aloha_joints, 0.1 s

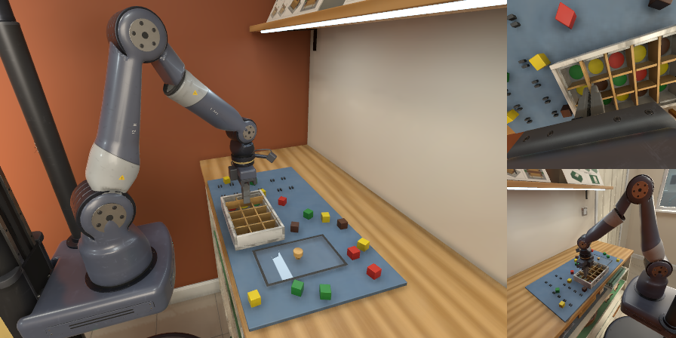R joints -21 29 103 0 49 22, 413 140 59, 0 0 -100, 0 -100 0, 3. Torso joints 498. Base. Camera 250 -600 509, 23 88 -42, 96 -27 -5
[-0.375, 0.499, 1.794, 0.001, 0.851, 0.379, 0.02, 0.498, 0.000, 0.000, 0.000]

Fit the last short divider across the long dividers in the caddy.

[-0.379, 0.506, 1.807, -0.004, 0.822, 0.386, 0.00, 0.498, 0.000, 0.000, -0.001]
